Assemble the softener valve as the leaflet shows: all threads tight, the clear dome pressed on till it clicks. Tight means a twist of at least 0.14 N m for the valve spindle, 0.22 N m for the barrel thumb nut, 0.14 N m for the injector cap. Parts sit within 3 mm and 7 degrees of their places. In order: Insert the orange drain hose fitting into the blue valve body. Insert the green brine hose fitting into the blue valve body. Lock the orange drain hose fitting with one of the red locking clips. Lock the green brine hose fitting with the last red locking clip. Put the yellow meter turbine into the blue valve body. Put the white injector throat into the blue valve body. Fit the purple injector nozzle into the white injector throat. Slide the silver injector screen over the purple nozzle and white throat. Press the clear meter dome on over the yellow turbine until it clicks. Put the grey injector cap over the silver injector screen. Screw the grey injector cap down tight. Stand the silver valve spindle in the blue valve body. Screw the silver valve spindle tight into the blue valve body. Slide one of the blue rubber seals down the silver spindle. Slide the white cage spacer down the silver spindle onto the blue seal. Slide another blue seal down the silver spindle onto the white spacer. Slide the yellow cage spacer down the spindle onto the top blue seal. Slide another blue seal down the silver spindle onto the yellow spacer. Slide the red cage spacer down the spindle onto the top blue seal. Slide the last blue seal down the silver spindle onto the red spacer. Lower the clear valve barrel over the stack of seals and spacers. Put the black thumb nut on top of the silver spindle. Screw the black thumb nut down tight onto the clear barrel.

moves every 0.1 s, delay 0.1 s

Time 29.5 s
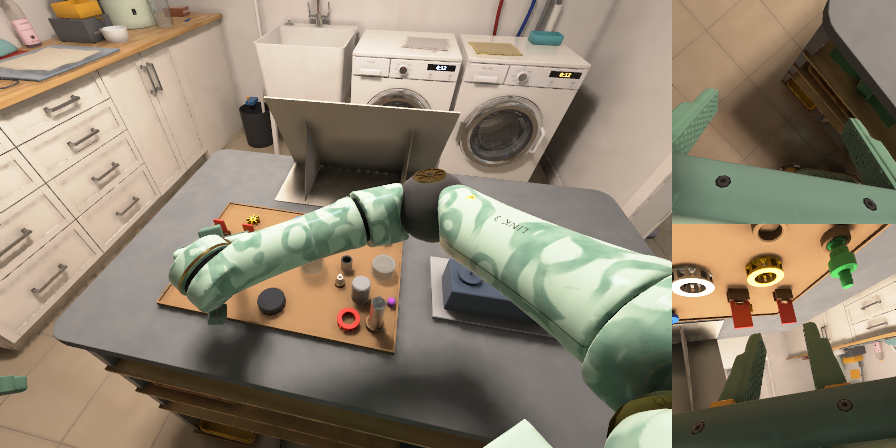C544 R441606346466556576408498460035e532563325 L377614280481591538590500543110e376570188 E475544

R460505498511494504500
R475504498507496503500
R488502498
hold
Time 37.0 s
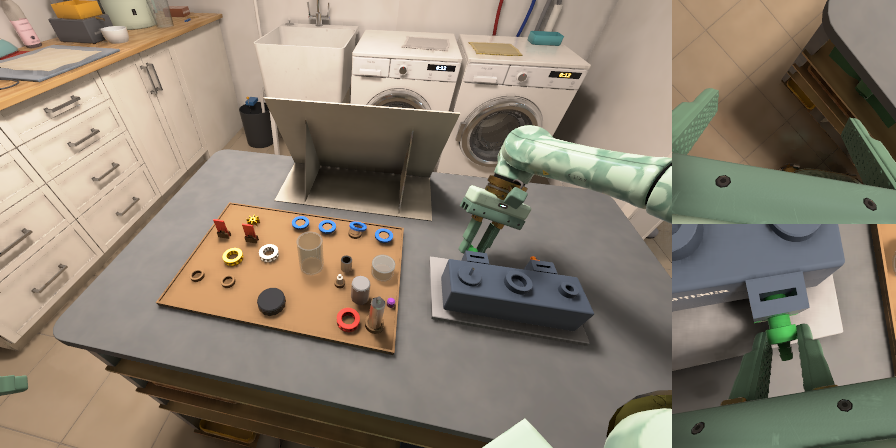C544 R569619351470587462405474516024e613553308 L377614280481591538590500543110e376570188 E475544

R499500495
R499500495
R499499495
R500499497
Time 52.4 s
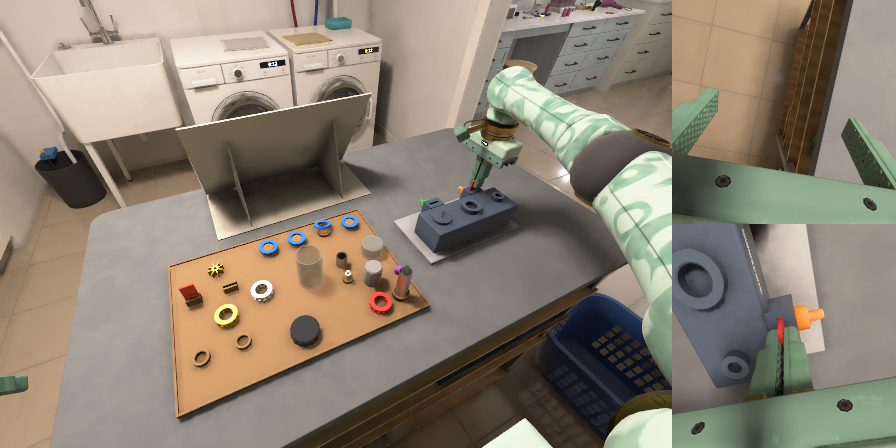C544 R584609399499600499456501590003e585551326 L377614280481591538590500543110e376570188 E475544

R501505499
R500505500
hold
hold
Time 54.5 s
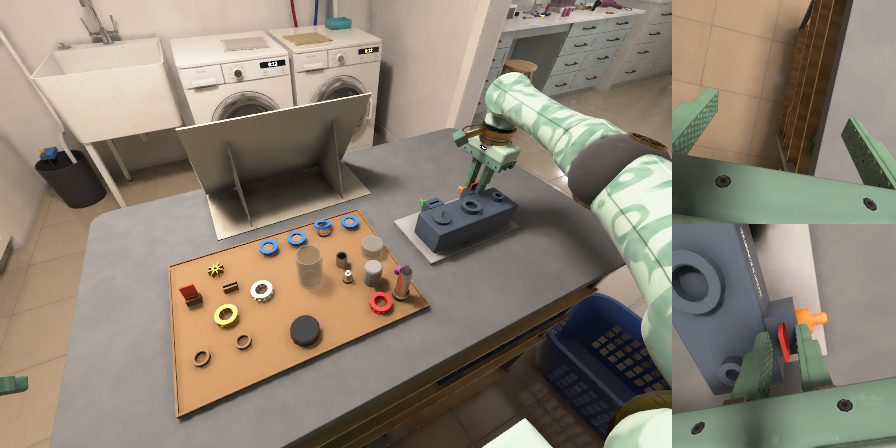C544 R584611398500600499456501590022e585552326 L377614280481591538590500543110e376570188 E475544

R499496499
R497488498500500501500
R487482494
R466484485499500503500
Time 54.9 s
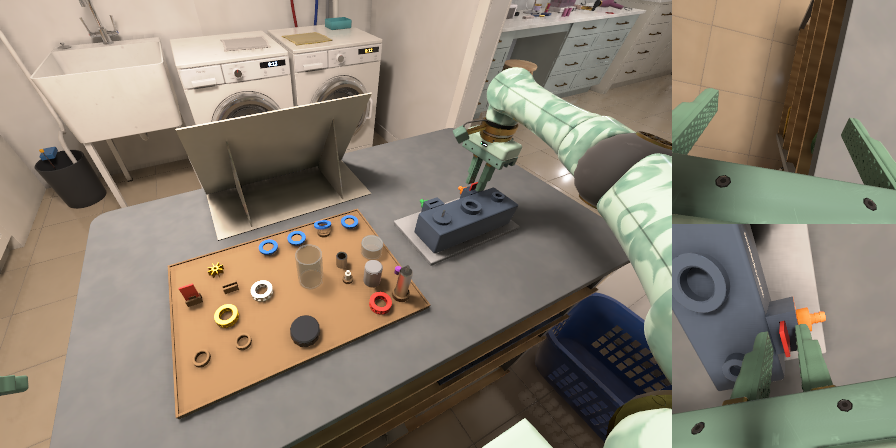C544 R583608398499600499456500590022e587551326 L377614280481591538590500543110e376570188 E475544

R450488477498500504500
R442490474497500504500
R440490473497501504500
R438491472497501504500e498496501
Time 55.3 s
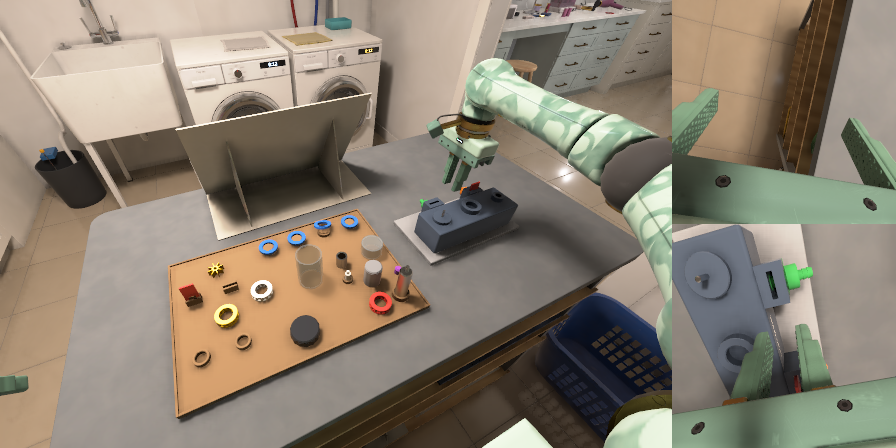C544 R563603389495600498456500590022e593551323 L377614280481591538590500543110e376570188 E475544

R438490472498500505500
R438490472497500505500
R438492472497500505500
R438493473497501504500
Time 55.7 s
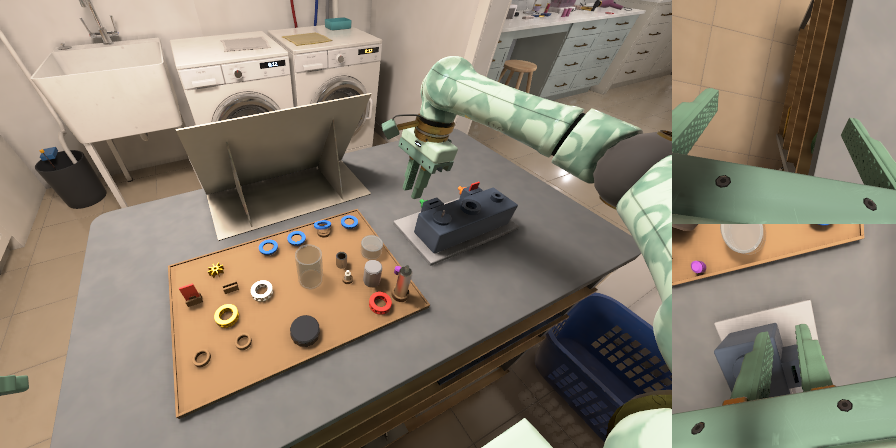C544 R537599377489599495457500590022e591550324 L376614280481591538590500543110e376570188 E475544

R438494472498501504500
R438497472498500505500
R439500472498500505500
R439501473498501504500
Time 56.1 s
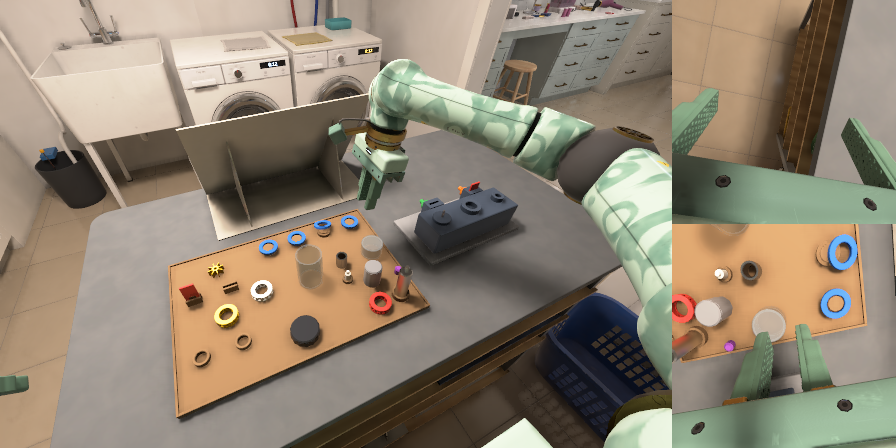C544 R512598365483598493457499590022e582551328 L377614280481591538590500543110e376570188 E475544

R439503473498501504500
R440505473498500504500
R441508473498500505500
R440510473498500505500
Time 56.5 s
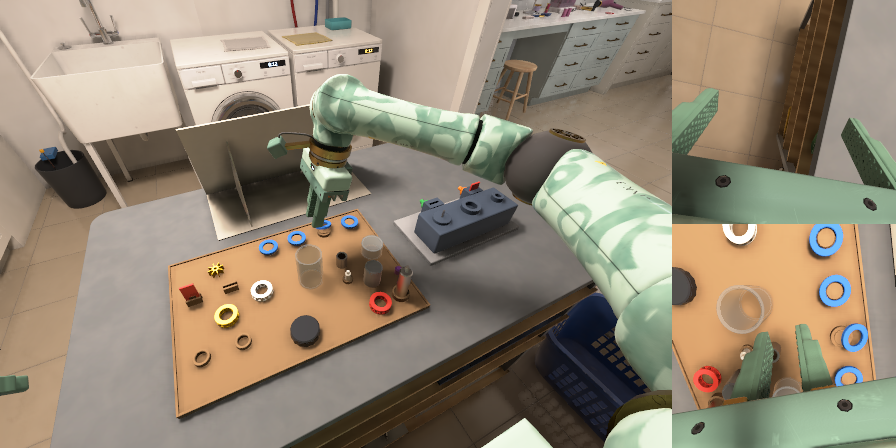C544 R486599354478597490458500591022e567553331 L377614280481591538590500543110e376570188 E475544

R441512473498501504500
R441512473499501504500
R441512474499501504500
R441513474499500505500
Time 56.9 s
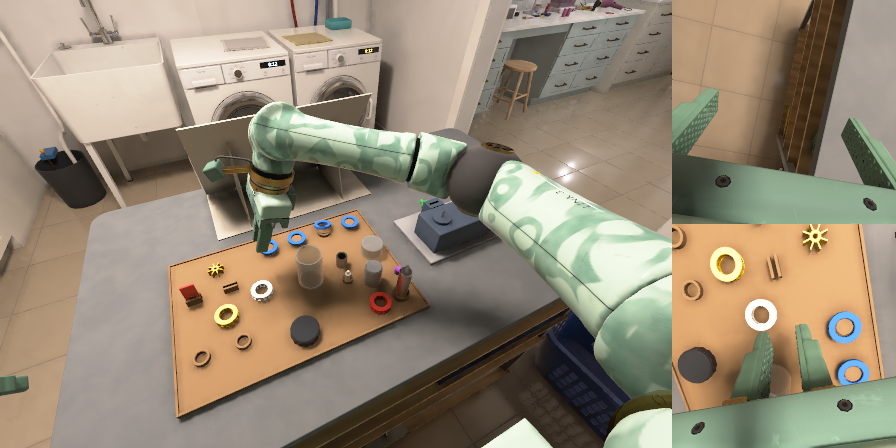C544 R461604342473595487459500591022e549557330 L377614280481591538590500543110e377570188 E475544

R442513474499500505500
R446512476499501504500
R454510480500501503500
R467507486500501503500
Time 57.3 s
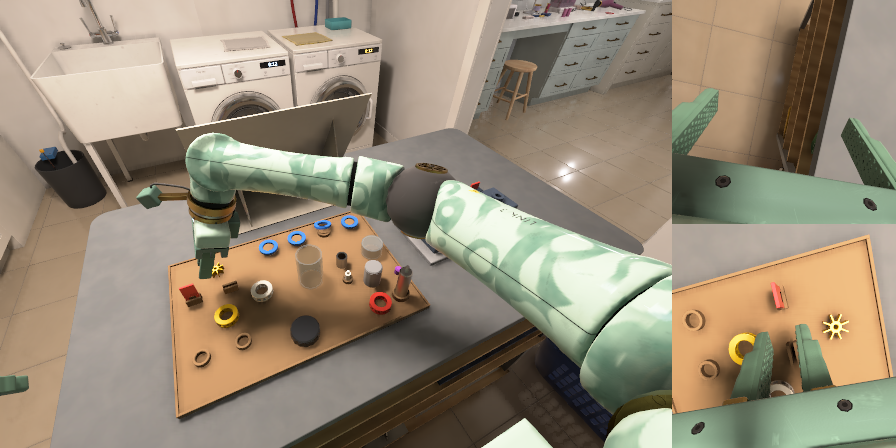C544 R438609332468594485460501591022e529561324 L377614280481591538590500543110e377570188 E475544

R480504492
R492501497
hold
hold
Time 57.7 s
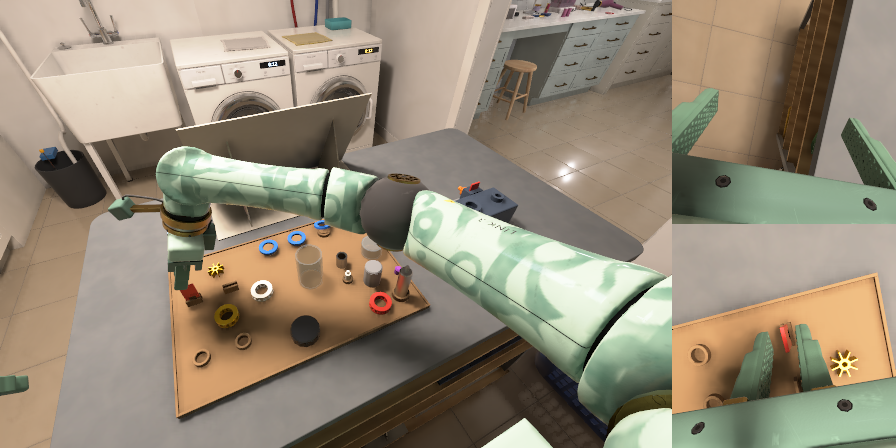C544 R431611328466593485460500592022e520562320 L377614280481591538590500543110e377570188 E475544

hold
hold
R500508500500498501500
R500517499500497501500
R500520499
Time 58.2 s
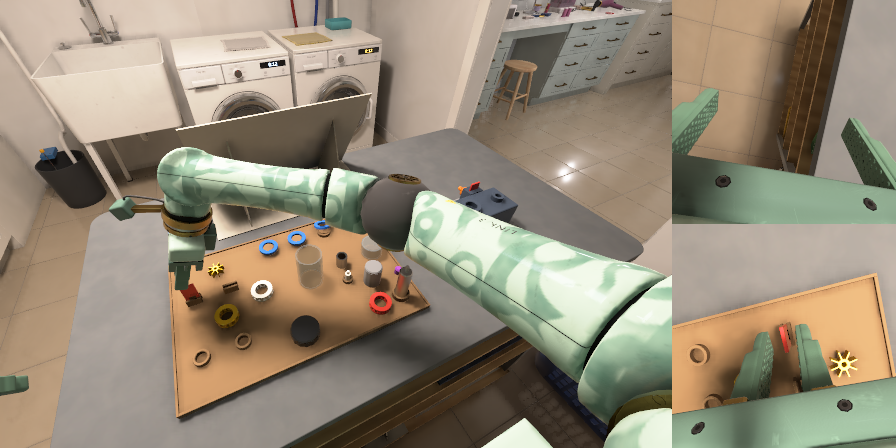C544 R431612329466593485459500591022e520563320 L377614280481591538590500543110e377570188 E475544

R500517499e499505498
R501510499
R501503500500500500478
hold
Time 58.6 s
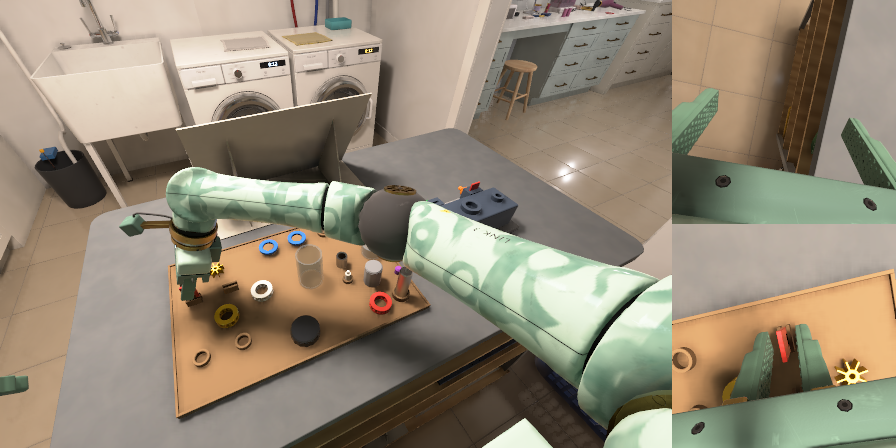C544 R430619328466593484458500591022e520565319 L377614280481591538590500543110e377570188 E475544

hold
hold
R500498500
R500492500
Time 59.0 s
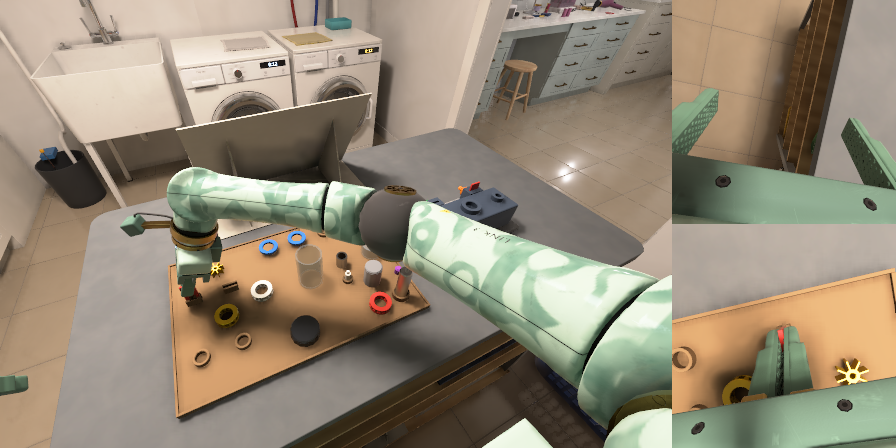C544 R431619328466593484458500591003e520565319 L377614280481591538590500543110e376570188 E475544

R501483501
R507475503
R516471507
R533472514
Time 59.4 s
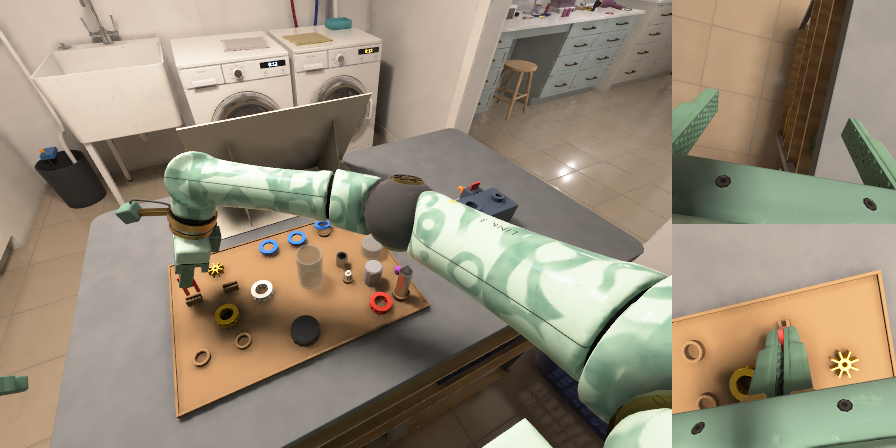C544 R432612329465593484458499591003e522563321 L377614280482591538590500543110e377570188 E475544

R549476521
R558479525499499500500
R559479525
R558479525499499499500
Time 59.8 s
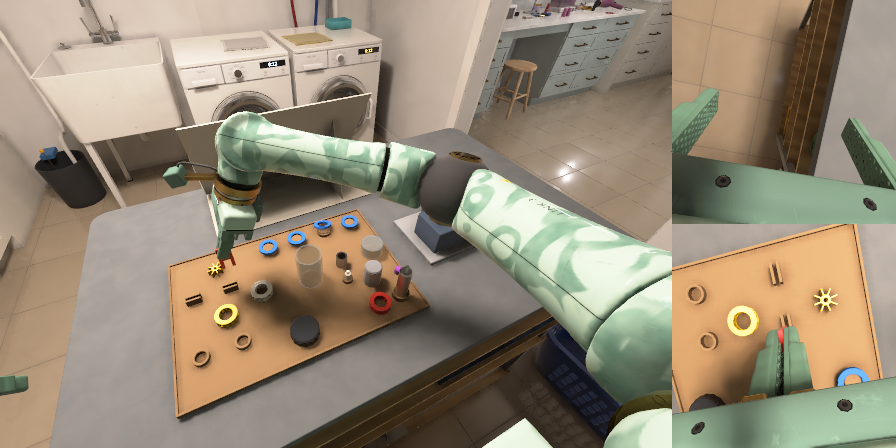C544 R452602338465592485458499591003e539559328 L377614280482591538590500543110e376570188 E475544

R558479525
R560481525
R560484525
R561487526
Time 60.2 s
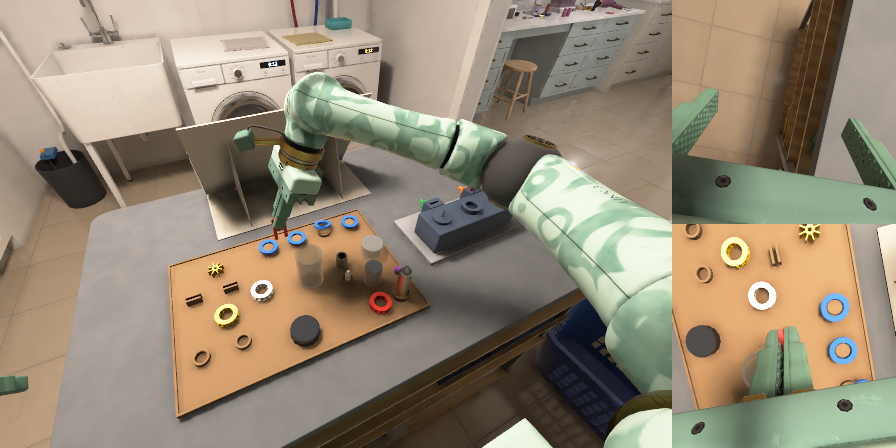C544 R477594349465592484457499590003e560555331 L377614280482591538590500543110e376570188 E475544

R561489527500499500500
R561492527
R561496527
R562499527
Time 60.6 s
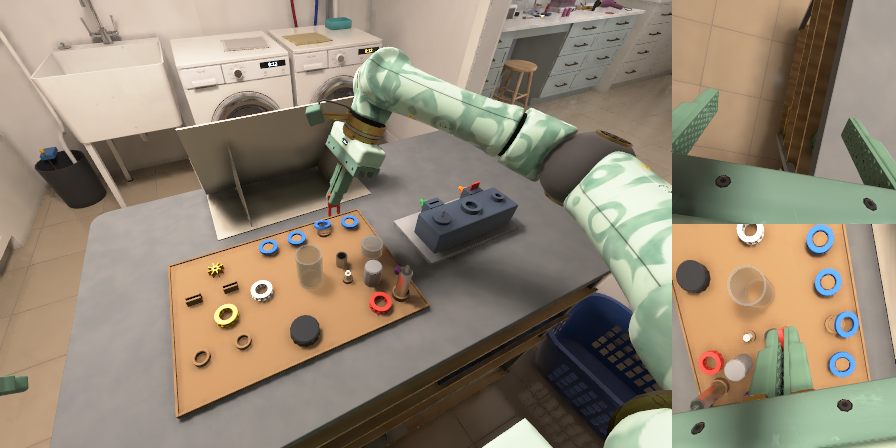C544 R502589360465592484456499590003e578552329 L377614280482591538590500543110e376570188 E475544

R562501526500499499500
R561503526
R560505526
R561506526
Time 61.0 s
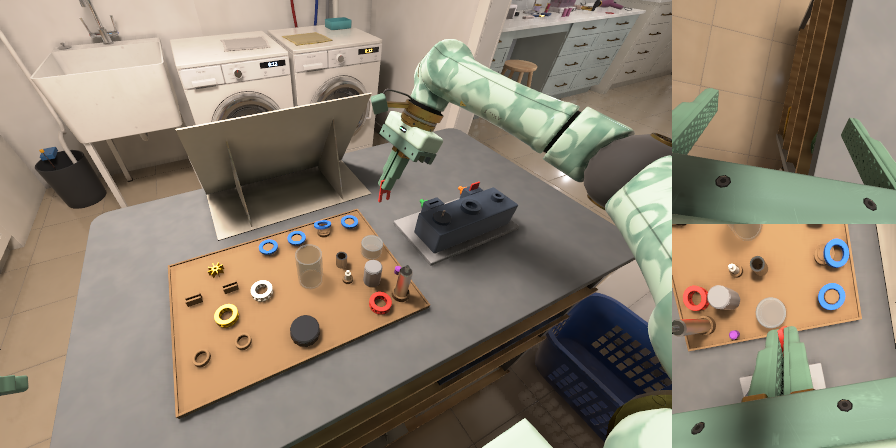C544 R527590372466592483455500589003e589551325 L377614280481591538590500543110e376570188 E475544

R560507526
R557509524
R549511520
R530515513
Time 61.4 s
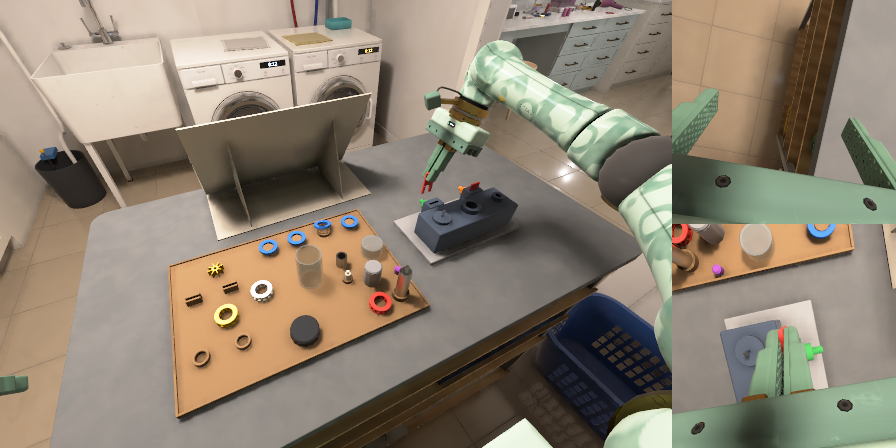C544 R551594383465592483455500589003e593551323 L377614280481591538590500543110e376570188 E475544

R512517505
R502512501
hold
hold
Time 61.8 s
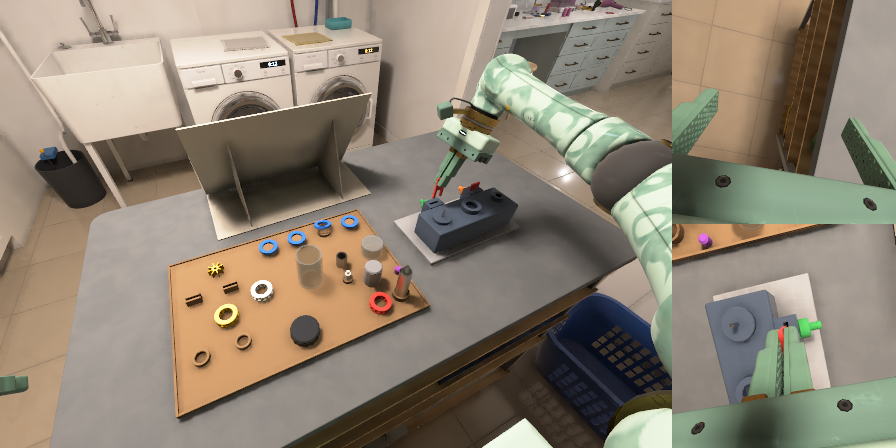C544 R557599385466593483455500589003e591552323 L377614280481591538590500543110e376570188 E475544

hold
R499501500
R499503499500499500500
R499504499
R499504499
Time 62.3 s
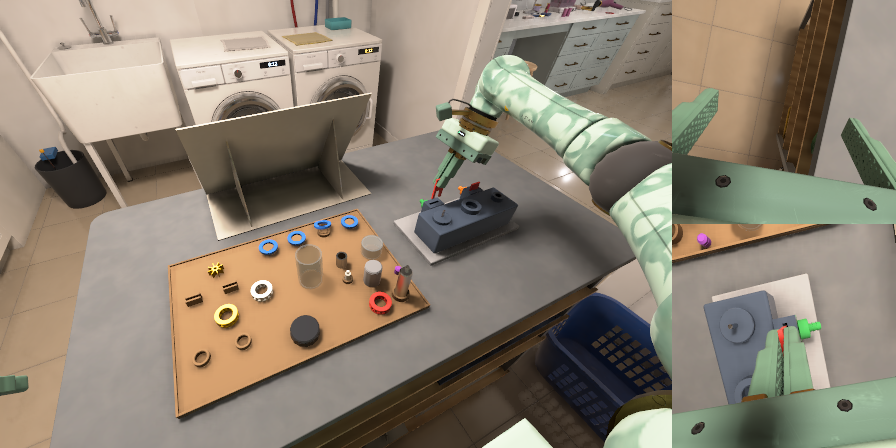C544 R556600385466593483455500589003e591553324 L377614280481591538590500543110e376570188 E475544

R499505499
R500505499
R500505500
R500505500
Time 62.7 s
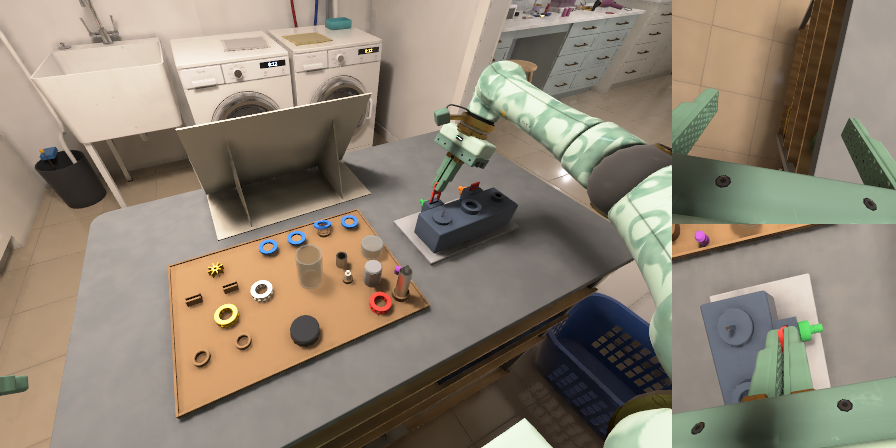C544 R556602385466593483455500589003e591554323 L377614280481591538590500543110e376570188 E475544

R500505499
R501505499
R501505500
R500505500
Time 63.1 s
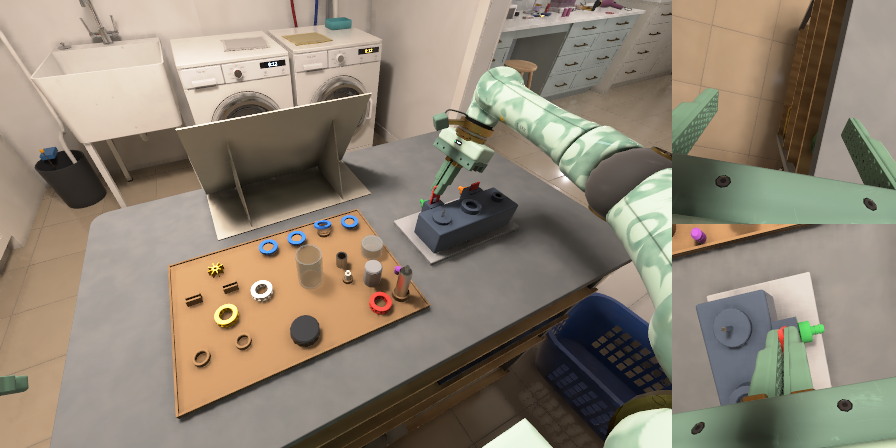C544 R556604385466593483455500589003e591555323 L377614280481591538590500543110e376570188 E475544

R500505500e500499500
R500506499
R501505500
R501505500
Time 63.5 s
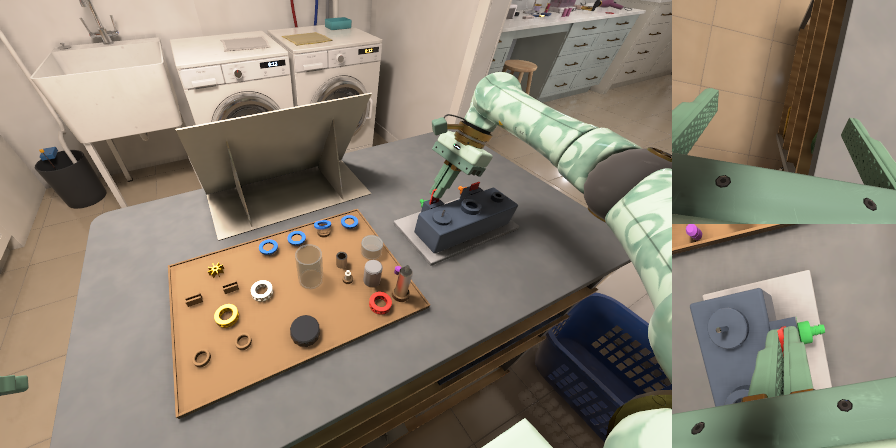C544 R556607385466593483455500589003e591555323 L377614280481591538590500543110e376570188 E475544

R500505500
R500506499
R500506499
R500505500
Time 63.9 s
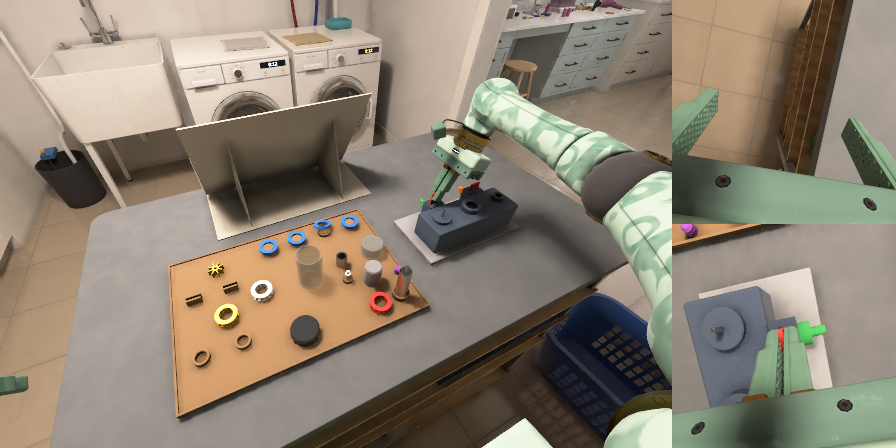C544 R556609385466593483455500589003e590556323 L377614280481591538590500543110e376570188 E475544

R500504500
R500504500
R500504499
hold
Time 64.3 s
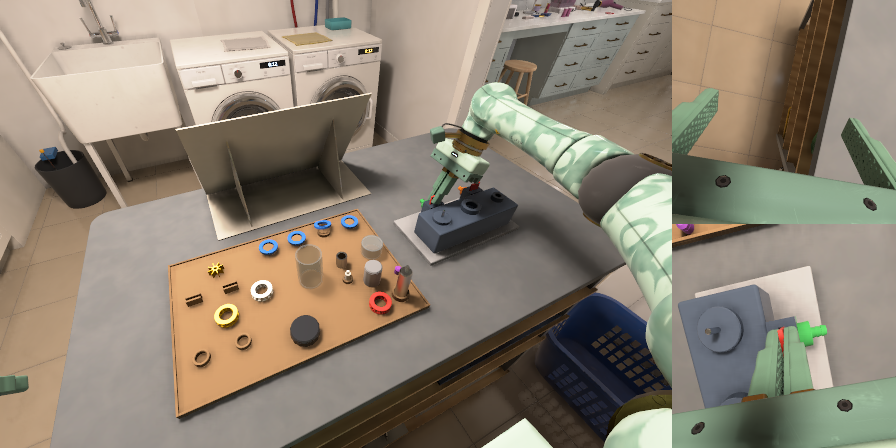C544 R556611385466592483455500589003e590557324 L377614280481591538590500543110e376570188 E475544

R500500500
hold
hold
hold
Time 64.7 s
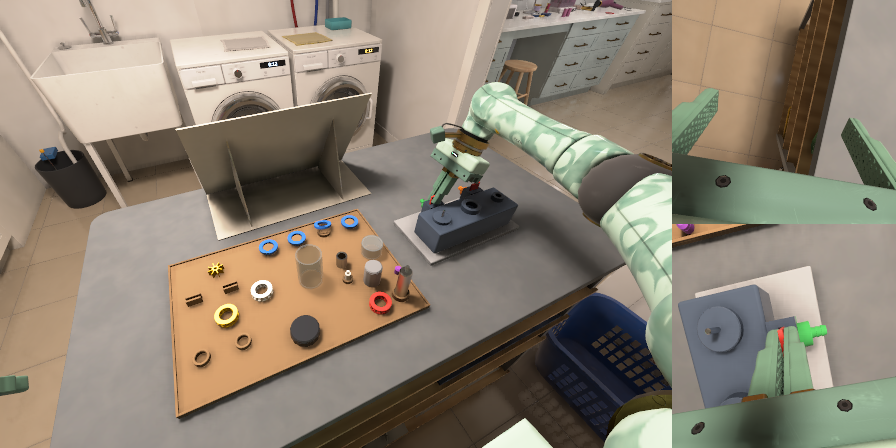C544 R556611385466592483455500589003e590557323 L377614280481591538590500543110e376570188 E475544

hold
hold
R500500499500500500519
hold
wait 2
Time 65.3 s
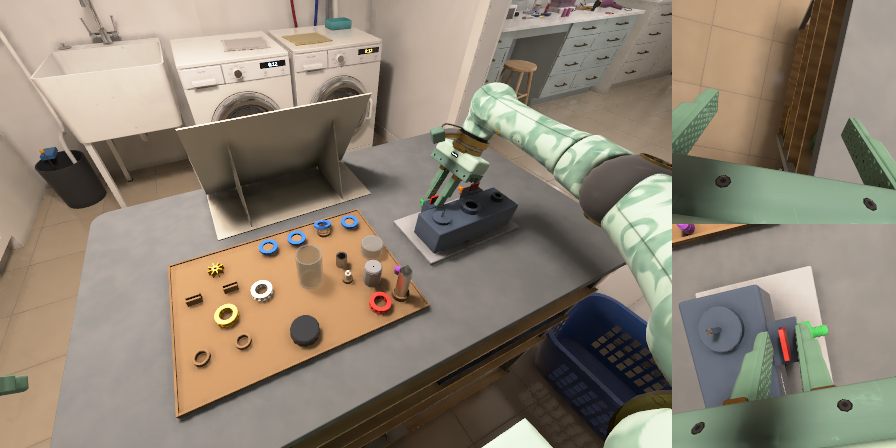C544 R556611385466593483455500589022e590557323 L377614280481591538590500543110e376570188 E475544

R499497500
R495488499
R484482495500502500524
R465485488500506500500
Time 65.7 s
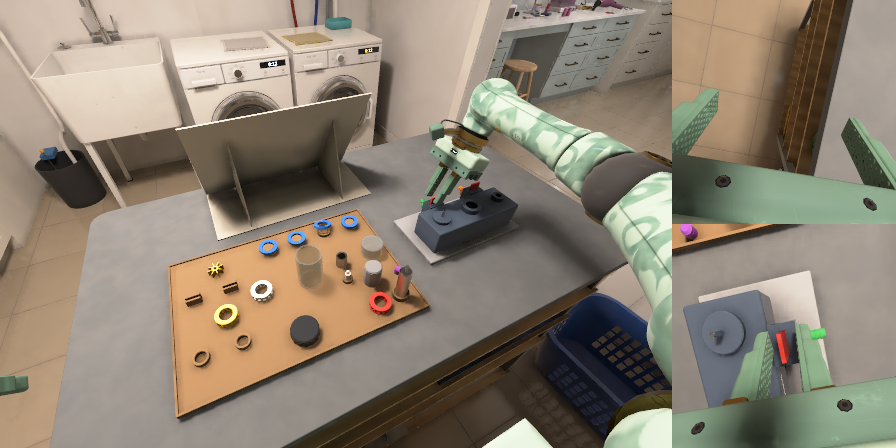C544 R554608384466593483455500589022e590556323 L377614280481591538590500543110e376570188 E475544

R447490483500510500500
R438492481500511500500
R436492480500511500500
R436493480500511501500
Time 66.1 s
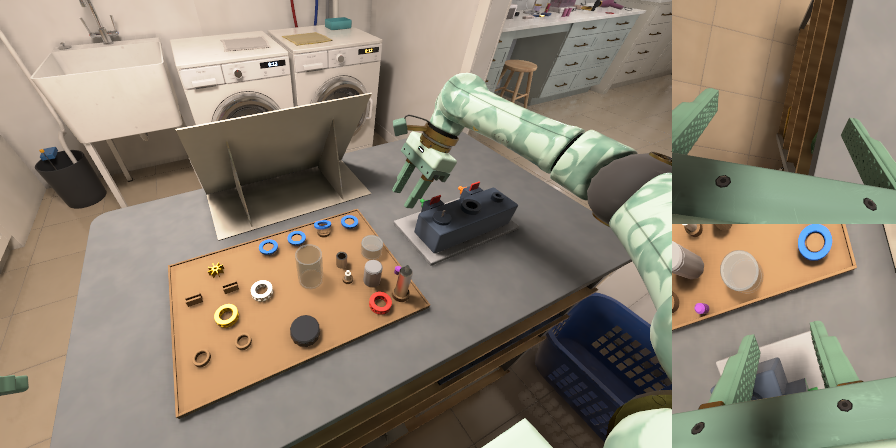C544 R533604377465593488468500595046e592556322 L377614280481591538590500543110e376570188 E475544

R436494479499511501500
R436497479499511501500
R436501480500511500500e471501511
R436504480500511500500
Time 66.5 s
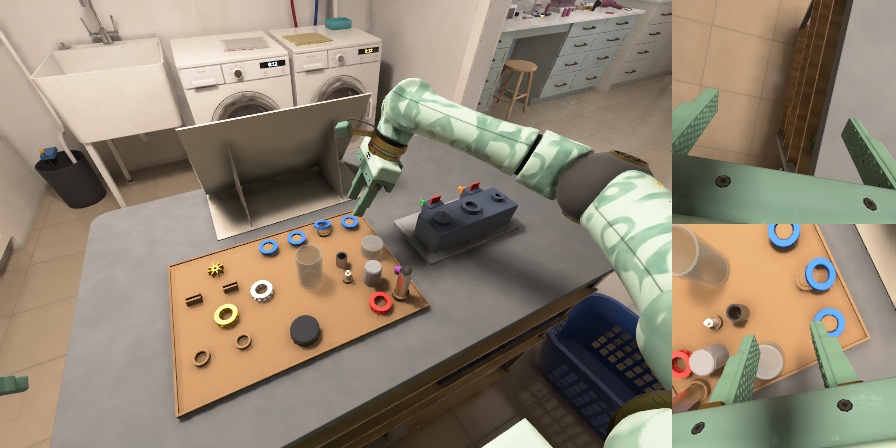C544 R506602369463593494484500599046e584557326 L377614280481591538590500543110e376570188 E475544

R437507480500511500500
R438511480500511501500
R439515480500510500500
R440518481501510500500
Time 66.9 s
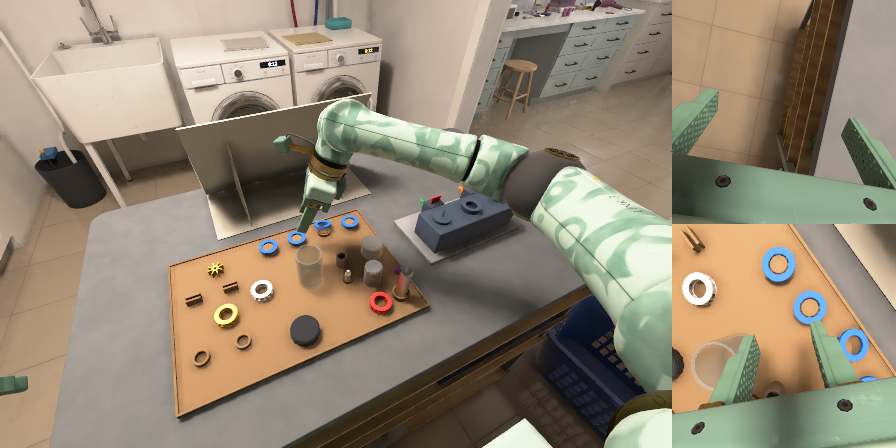C544 R480606360463593499500500600046e568559330 L377614280481591538590500543110e376570188 E475544

R440520481501511500500
R441522481500511501500
R442522481501510501500
R446521483501510500500
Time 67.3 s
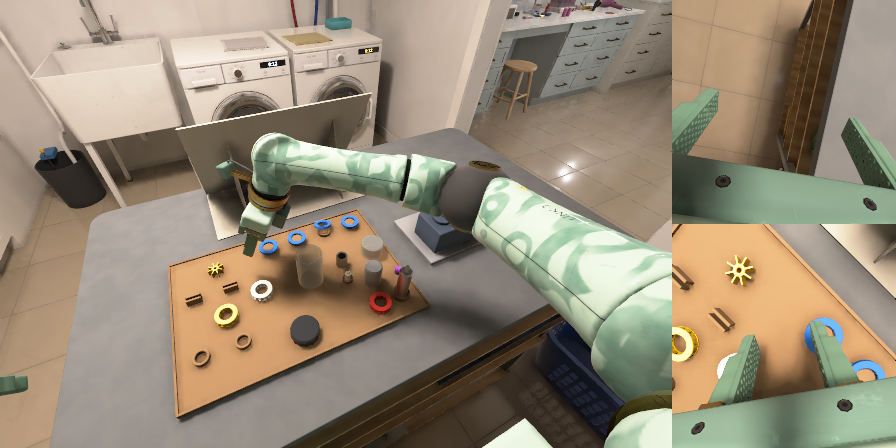C544 R454614352463593505515501599046e547563329 L377614280481591538590500543110e376570188 E475544

R454517485501508500500
R467512489501506500500
R481507494501504500500
R492503498
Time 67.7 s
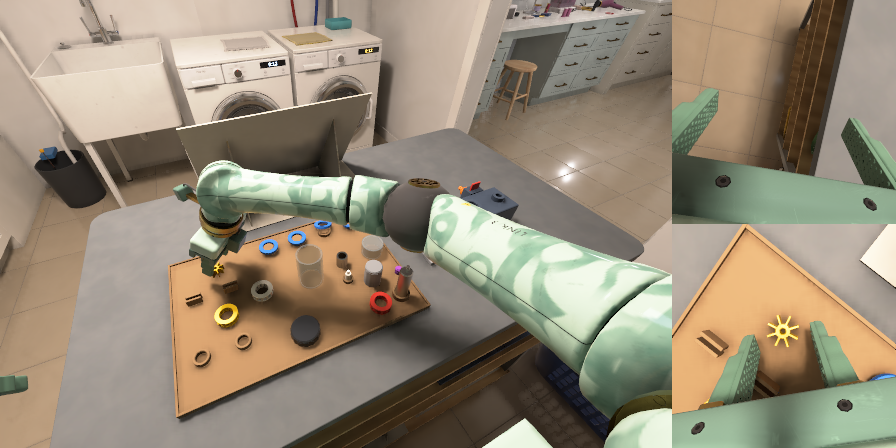C544 R437621346464593509525500597046e528565323 L377614280481591538590500543110e377570188 E475544

hold
hold
R501500500
hold
hold
R501500500
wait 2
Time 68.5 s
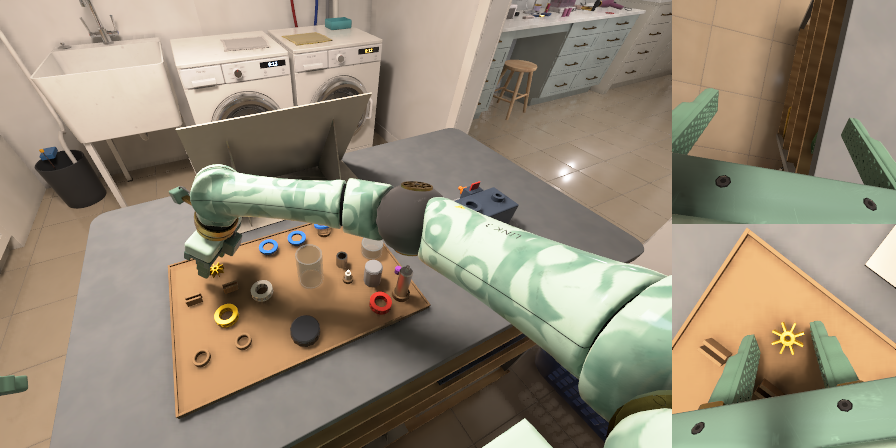C544 R436621346464593510526499597046e526566321 L377614280481591538590500543110e376570188 E475544

R501506501
R501511502500500501500
R500513501
R500511501
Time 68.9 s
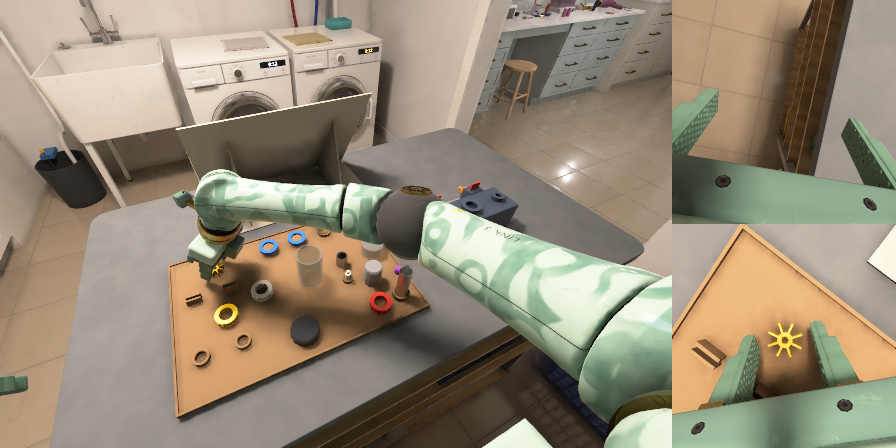C544 R436625347464593510526500597046e526567321 L377614280481591538590500543110e376570188 E475544

R500507499
R501503499500501500476
R501500500
hold
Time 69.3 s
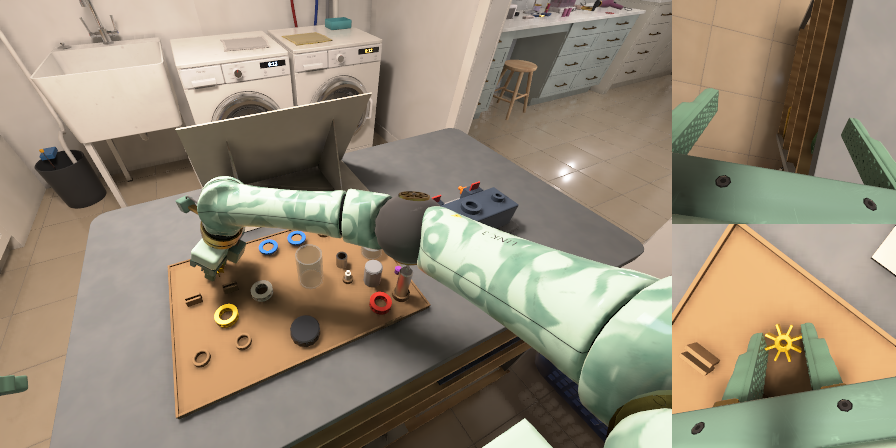C544 R436627347464593510527500596031e525569320 L377614280481591538590500543110e376570188 E475544

hold
R500498500
R500491500
R502482500500501500500
R517474503499508500500e520486513
R533471507499516500500
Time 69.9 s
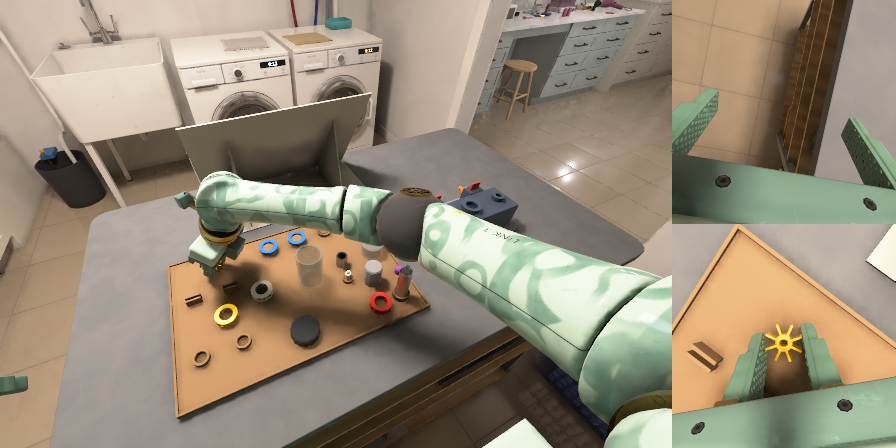C544 R436624347464593511528500596031e526567321 L377614280481591538590500543110e377570188 E475544

R549471511499523500500
R559473513499528500500
R563475514499530499500
R564475514499531499500
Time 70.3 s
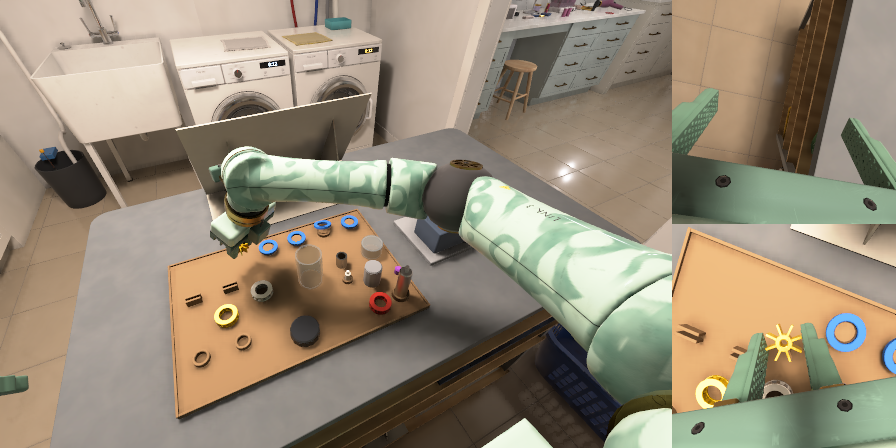C544 R455612351468592521555501583031e544561329 L377614280482591538590500543110e376570188 E475544

R565477513499532499500
R567480513499532499500
R568483514499532499500
R569486514499533499500
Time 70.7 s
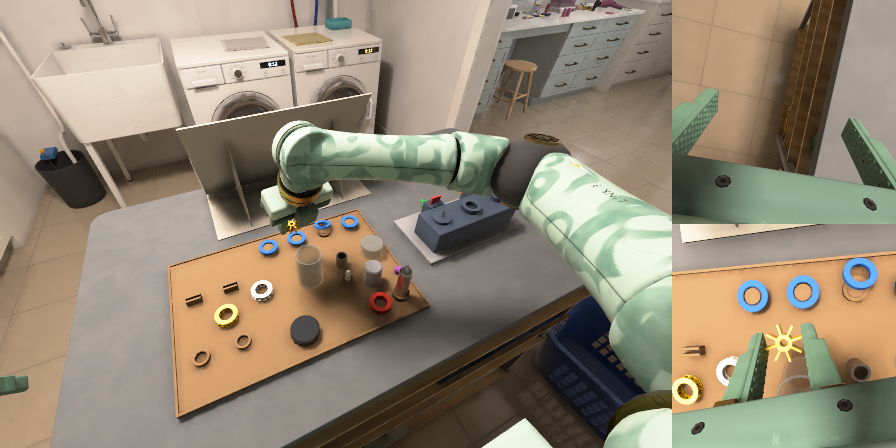C544 R481603357480592532586501551031e565554331 L377614280482591538590500543110e376570188 E475544

R570490513499534499500
R570494512499534498500
R571497512500533498500
R571500512500533499500
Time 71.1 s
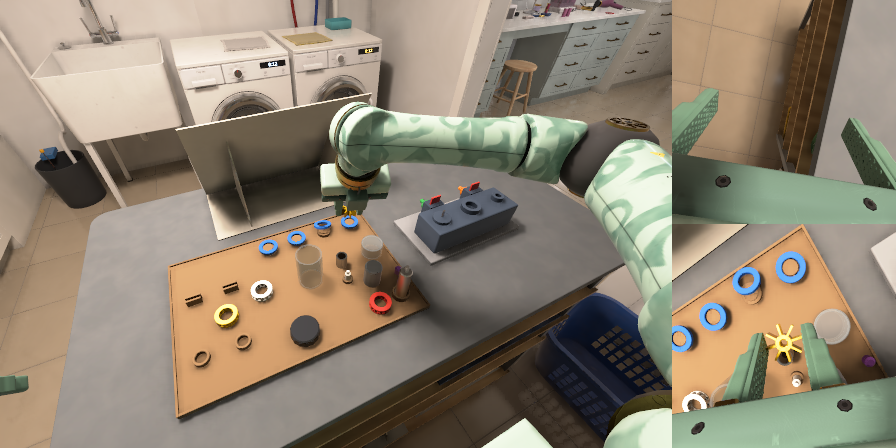C544 R510598363497593537600501506031e583548328 L377614280482591538590500543110e376570188 E475544

R571503512499534499500
R570505511499534499500
R565506510500531499500
R558505509500528499500
